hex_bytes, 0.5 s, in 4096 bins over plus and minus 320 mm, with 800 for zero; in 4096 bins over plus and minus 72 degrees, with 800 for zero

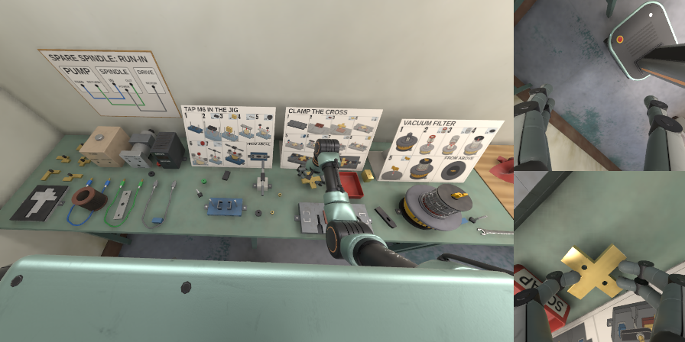R 255 719 408, 0 100 0, -82 0 58, 47, tips 0 -33 132, 12 32 132, -12 30 131. L -328 777 -3, 0 100 0, 75 0 -67, 126, tips 0 75 145, 12 -74 147, -12 -74 147. Base. Camera 1609, 0 84 54, 100 0 0

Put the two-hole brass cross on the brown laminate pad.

97E5A86FD7FF8028B0BEE8008008008008008008008008007FD801800800800800000800800800800800800800800800800800800
